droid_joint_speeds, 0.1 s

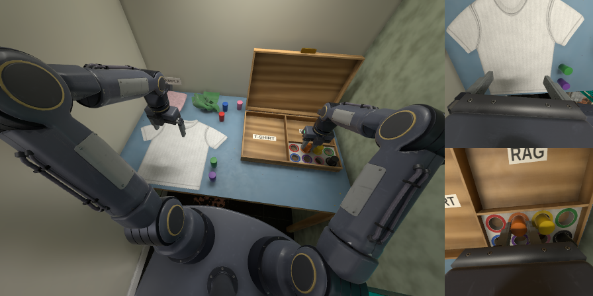R joints -1 50 -8 77 -17 53 -2, 568 -237 49, 0 0 -100, 16 -99 0, 31. L joints 14 11 -2 107 -22 58 -5, 389 353 174, 0 0 -100, 0 -100 0, 110. Torso joints 465. Base. Head 17 57. Camera 40 21 706, 52 16 -84, 29 -96 0

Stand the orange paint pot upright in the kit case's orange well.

[0.01, -0.05, 0.01, 0.10, 0.00, -0.13, 0.00, 0.58, 0.00, 0.00, 0.00, 0.00, 0.00, 0.00, 0.00, 0.00, 0.000, 0.000, 0.000, 0.00, 0.00, 0.00]
